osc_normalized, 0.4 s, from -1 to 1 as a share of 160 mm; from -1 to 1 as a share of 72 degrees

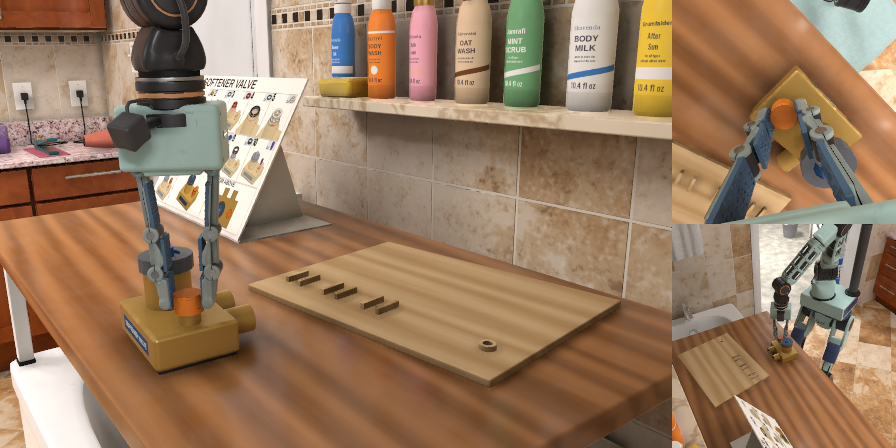R 421 -16 80, 1 0 -100, -53 85 0, 28. Base. Camera -39 -463 302, 83 49 -25, 50 -86 -2

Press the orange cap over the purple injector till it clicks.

[0.000, 0.000, 0.013, -0.002, 0.001, 0.001, 0.36, 0.000, 0.000, 0.000]
